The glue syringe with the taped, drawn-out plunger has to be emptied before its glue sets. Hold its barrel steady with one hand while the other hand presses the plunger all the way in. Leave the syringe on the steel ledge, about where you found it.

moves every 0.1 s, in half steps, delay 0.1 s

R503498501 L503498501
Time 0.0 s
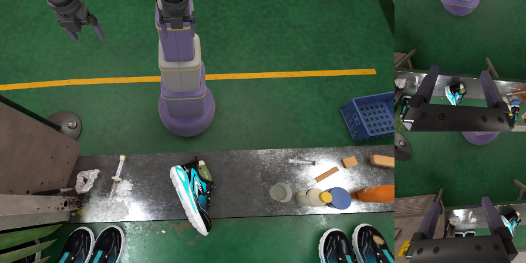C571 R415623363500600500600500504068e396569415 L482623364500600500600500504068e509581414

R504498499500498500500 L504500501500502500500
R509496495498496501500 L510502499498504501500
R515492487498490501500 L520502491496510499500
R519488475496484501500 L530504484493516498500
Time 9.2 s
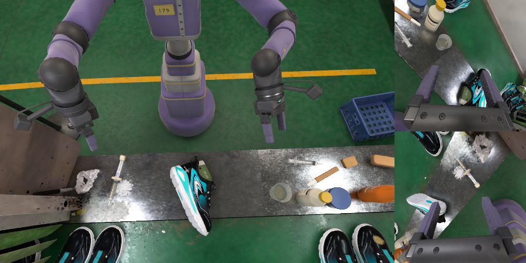C571 R424631285492589456431527567068e410614353 L548633289526559424435453441068e559623374

R497536505e504536492 L499536503e497538492
R499534504e506534492 L497532503e497538491
R499532504e506534492 L499532503e497538491
R499534503e506536492 L499536503e497538492
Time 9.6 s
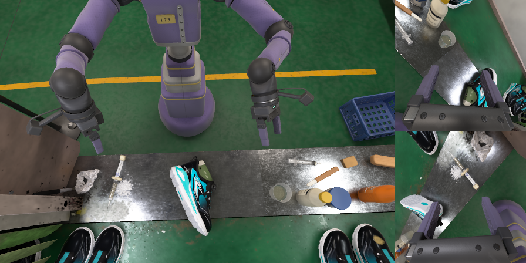C571 R424638286492589456431527567068e409623353 L548641289526559424435453441068e559631373

R499534503e506534492 L499534503e497538492
R501534504e504534492 L499532503e497538492
R499536504e504536492 L499534504e497538492
R499534504501500502500e504534492 L499532504502500499500e497536492
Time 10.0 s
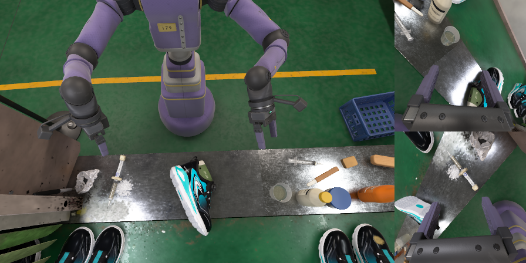C571 R424646285492589456431527567068e408631352 L548649289526559424435453441068e560640373

R499532504e504534492 L499532503e499536490
R499536503e504540492 L499538503e499542492
R499540503e502544493 L499540503e500544494
R499540504e502544493 L499538503e500544494
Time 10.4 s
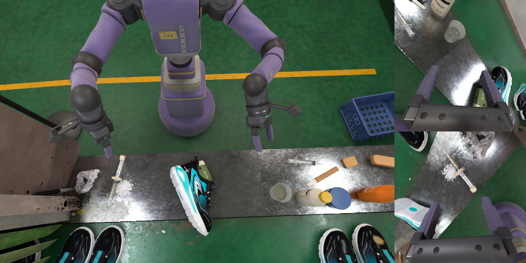C571 R424654285491589456431526568068e408638351 L548656289526560424435453440068e560646372

R499540504e502542493 L499538503e499544492
R499538504e502542493 L499536503e499544492
R499538503e501542491 L501536502e499544492
R499540503e501544491 L501540502e500546494
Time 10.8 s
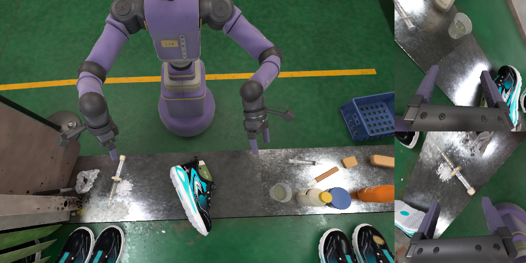C571 R424662286491589456431526568068e407648350 L548665289526560424435453440068e561655371

R499540504e501544491 L499540503e500546494
R499538504e499544492 L499538504e500544494
R499538503e501542491 L499536504e500544494
R499532503e501540491 L499532503e499542492
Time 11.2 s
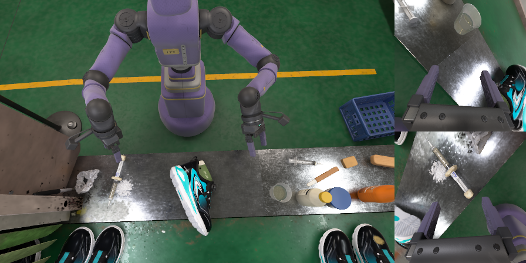C571 R424672286491589456431526568068e406658349 L548674289526560424435453440068e562665371

R499524504e503536489 L499524503498500501500e499538490
R499518504e501526491 L499516503e499528492
R501508504 Le497514492
hold
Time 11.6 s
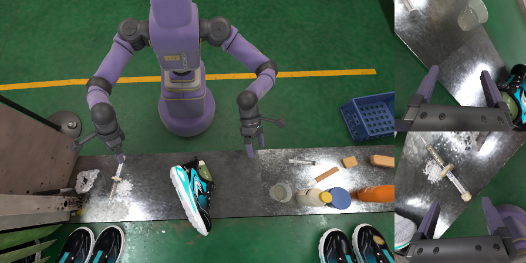C571 R424677286491589456431526568068e405666347 L548679289526559424435453441068e563673370

hold
hold
hold
R499500503
R498500501498498501500 L501500502499502498500
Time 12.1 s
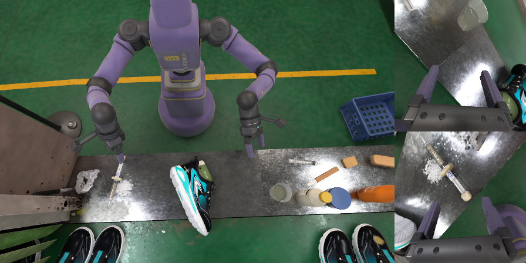C571 R424677286491589456431526568068e405666347 L548679289526559424435453441068e563673370

R498498494499492503500 L504498494497506492500
R497498486498484507500 L513494483497510484500
R497496472496474514500 L523490467496514474500
R495496460494466521500 L531488454494520464500
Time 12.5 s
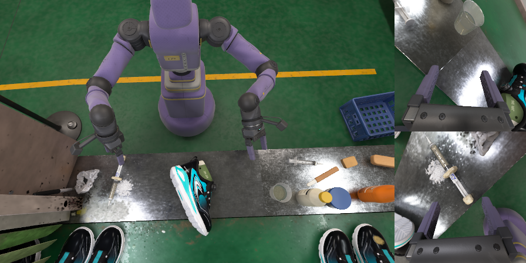C571 R424676282491588454422523558068e406664346 L551678285527555421425460447068e562672369

R491496448494456525500 L537488439494526451500
R488498445493452530500 L537488435493528448500
R489504449492456528500 L534494442492524452500
R491506461494466521500 L525500456493516460500
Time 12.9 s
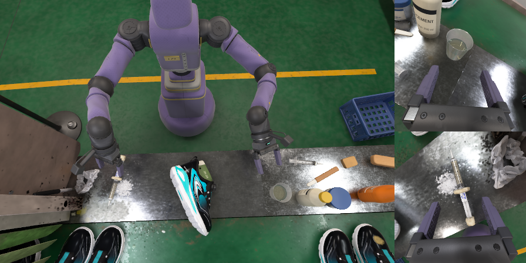C571 R422677269490584447404507528068e411660344 L559676271529542414407489464068e560671365

R494506475496480514500 L516502472496508474500
R496506487496490508500 L506502485498504488500
L501500497
hold
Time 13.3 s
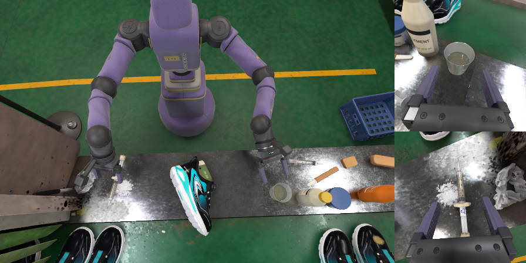C571 R421678265490583445402500518068e413658343 L561677266530537412405500468068e558671363

R499500504
L499498503
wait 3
R501498508 L499498503
R499498509 L498498501
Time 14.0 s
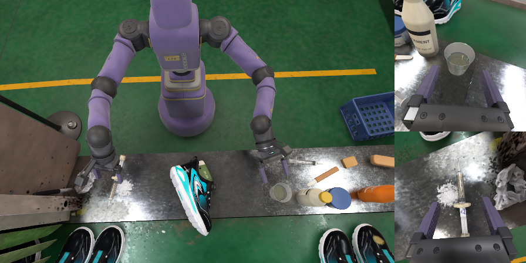C571 R421678265490582444402500518068e413659343 L562677266530537412405500468068e558671363

hold
R500500506
hold
hold
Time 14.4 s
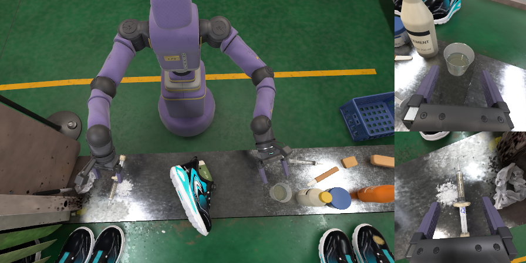C571 R421678265490582444402501518068e413659343 L561677266530537412405500468068e557671363

R499502503 L499502503
R497506499500500500483 L501508502
R498514494 L501516497
R497524491500502500467 L504526492
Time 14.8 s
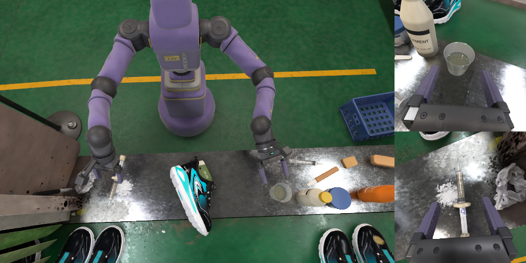C571 R421679264490582444402500518060e414659343 L562679265530537412405500468068e557671362

R496534489 L508530480
R496542489500502500500 L513530468
R496540493 L513522464
R497532499 L511512465
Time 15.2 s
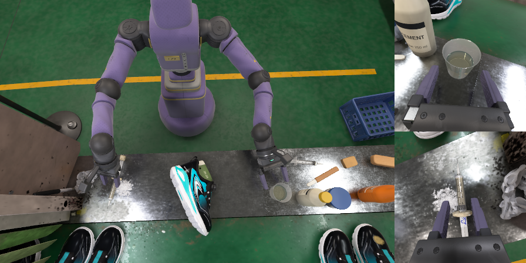C571 R421686261489583445402500520034e417660342 L564685260530537412405500468068e553672359

R499522504 L507504477497500499500
R500512506 L503498489
R499504509 L501498497
hold
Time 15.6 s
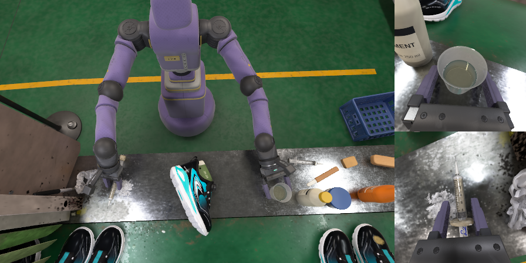C571 R420692260489583445402500520034e418662342 L566687253530536412405500468068e545669352

hold
R500498506500500500466 L497496509500500500484
hold
hold
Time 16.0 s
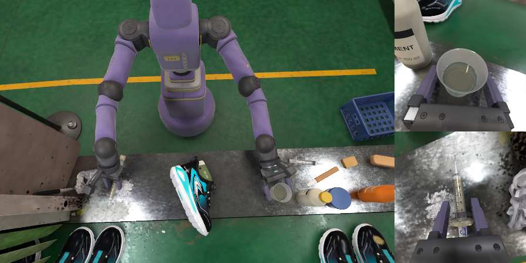C571 R420692260489583445402500520031e418662342 L567687252530536412405500468068e543669351

hold
hold
L495498510500500500492
hold
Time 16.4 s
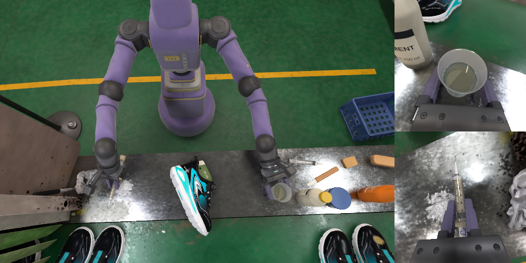C571 R420692260489583445402500520015e418662342 L567687252530536412405500468055e543669351

hold
L497498509500500500505
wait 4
L497490511
L494484515
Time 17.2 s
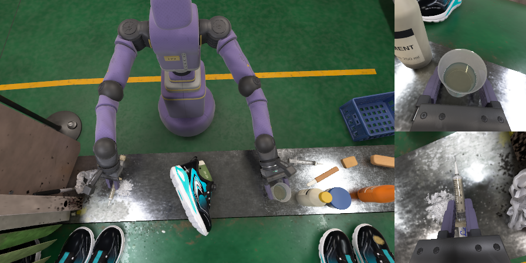C571 R420692260489583445402500520015e418662342 L567687253530536412405500468054e544669351

L489472518
L489462525
L484452535
L475444544
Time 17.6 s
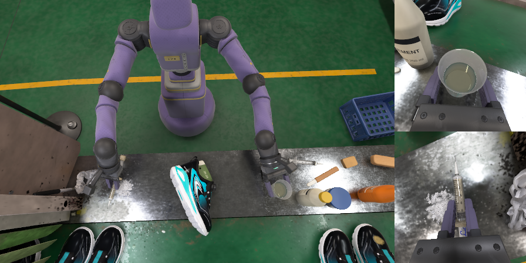C571 R420692260489583445402500520015e418662342 L565682255530536412405500468054e549669354

L461438553500504500500
L451438561500508500500
L436444568502510499500
L426450569503514501500
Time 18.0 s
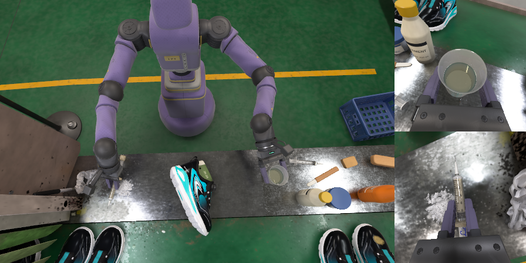C571 R420692260489583445402500520015e418662342 L558669266528536411404500470054e558667362

L416458566503516501500
R501500508 L409466562503516501500
L403472556503518501500
L397476551500520500500
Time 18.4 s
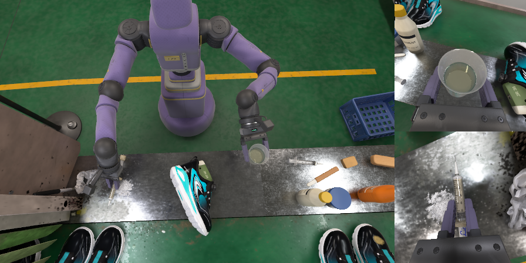C571 R420692260489583445402500520015e418662342 L537659282517537409402500482054e561665365

L392482544500520500500
L391486539503520501500
L389492533503520501500
L384496526500520500500
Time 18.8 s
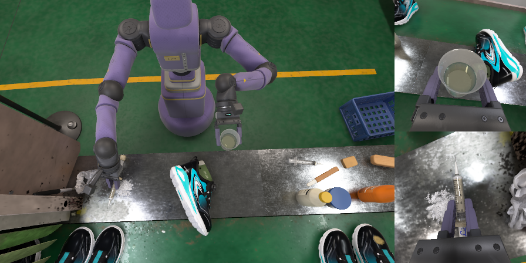C571 R420692260489583445402500520015e418662342 L514656291503538408400500496054e555664358

L384498518500522500500
L384502513500522500500
L384508505500522500500
L384512499499522503500
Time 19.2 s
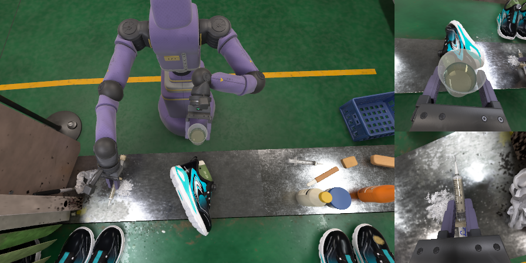C571 R420692260489583445402500520015e418662342 L489657294489538408401501512054e540663349

L387518489499520503500
L391524482498520501500
L398534473498520501500
L406544466498520501500
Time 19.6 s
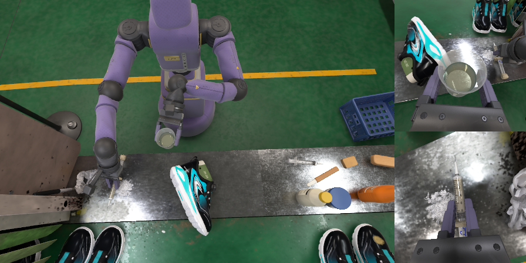C571 R420692260489583445402500520015e418662342 L467661291478538410403500524054e528664344

L418554462496518501500
L434560461496514501500
L456564468499508503500
L473562477
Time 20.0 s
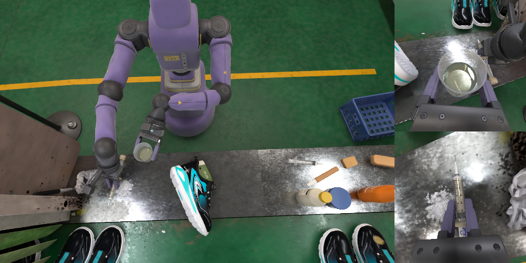C571 R420692260489583445402500520015e418662342 L449672282467536413407501536054e515669344

L487554487500502500500
L496544495
L499530498
L501518502500500500514
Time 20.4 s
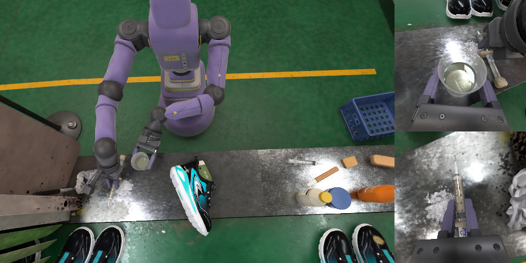C571 R420692260489583445402500520015e418662342 L445685278465536414407500538054e511675345

L501508504
hold
hold
hold
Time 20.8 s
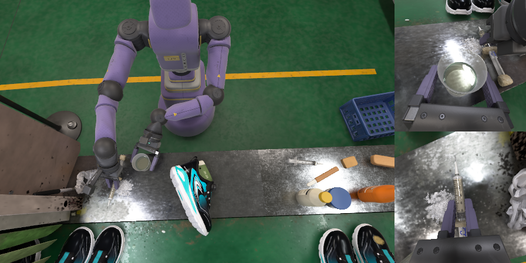C571 R420692260489583445402500520015e418662342 L445687278465536414407500538068e511676345

hold
hold
L503498501
L505498503
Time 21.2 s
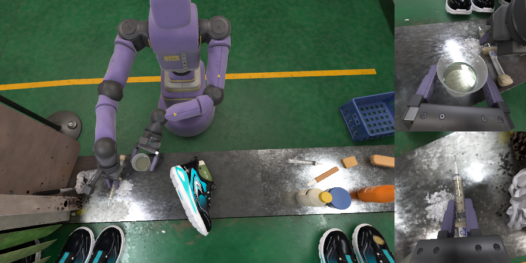C571 R420692260489583445402500520015e418662342 L445687278465536414407500538068e511675345

L507498502
L505498503
hold
hold
